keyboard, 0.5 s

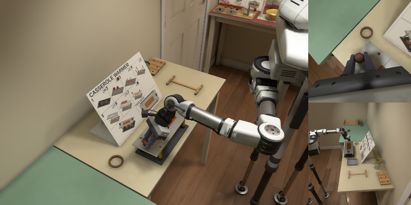R -46 887 745, -51 83 -21, -38 0 92, 26. Base. Camera 1011, -1 66 75, 100 1 0

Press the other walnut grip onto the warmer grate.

> f10 x26
